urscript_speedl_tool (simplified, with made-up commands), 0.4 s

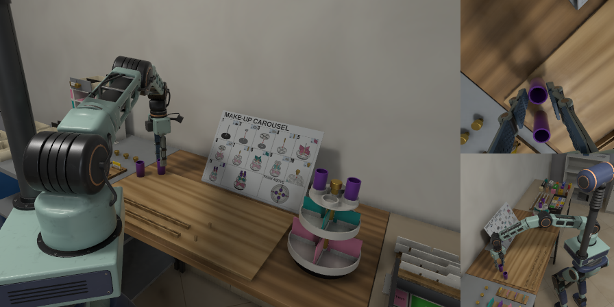R -255 564 1192, 1 100 0, 51 -1 -86, 38. Base. Camera 639, 2 40 91, 100 -5 0

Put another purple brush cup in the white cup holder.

speedl(in_tool([0.000, 0.000, -0.002, 0.00, 0.00, 0.00]), a=5)
rq_move(255)
set_base([0.000, 0.000, 0.000])
